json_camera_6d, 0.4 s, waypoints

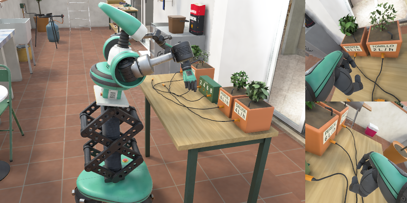R 259 -67 1713, 17 89 43, 13 42 -90, 12, tips 18 28 106, 17 67 107, 6 43 74, -10 41 66, -22 39 60. L 134 -321 2052, 13 95 29, -64 30 -70, 12, tips 18 -28 107, 17 -66 108, 7 -43 75, -10 -40 66, -21 -39 59. Base. Camera 758, 1 -91 -42
{"right": {"position": [0.259, -0.067, 1.713], "rotation": [0.977, -0.206, 0.045, 0.130, 0.416, -0.900], "gripper": 0.012, "thumb": [0.018, 0.028, 0.106], "index": [0.017, 0.067, 0.107], "middle": [0.006, 0.043, 0.074], "ring": [-0.010, 0.041, 0.066], "little": [-0.022, 0.039, 0.060]}, "left": {"position": [0.134, -0.321, 2.052], "rotation": [0.755, 0.090, -0.650, -0.643, 0.303, -0.704], "gripper": 0.012, "thumb": [0.018, -0.028, 0.107], "index": [0.017, -0.066, 0.108], "middle": [0.007, -0.043, 0.075], "ring": [-0.010, -0.040, 0.066], "little": [-0.021, -0.039, 0.059]}, "base": [0.000, 0.000, 0.000]}

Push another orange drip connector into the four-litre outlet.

{"right": {"position": [0.258, -0.067, 1.713], "rotation": [0.977, -0.207, 0.045, 0.130, 0.415, -0.900], "gripper": 0.013, "thumb": [0.018, 0.028, 0.106], "index": [0.017, 0.067, 0.107], "middle": [0.006, 0.043, 0.074], "ring": [-0.010, 0.041, 0.066], "little": [-0.021, 0.039, 0.059]}, "left": {"position": [0.133, -0.321, 2.052], "rotation": [0.754, 0.088, -0.651, -0.643, 0.303, -0.704], "gripper": 0.012, "thumb": [0.018, -0.027, 0.106], "index": [0.017, -0.067, 0.108], "middle": [0.007, -0.043, 0.074], "ring": [-0.010, -0.040, 0.066], "little": [-0.022, -0.039, 0.059]}, "base": [-0.012, 0.097, 0.003]}
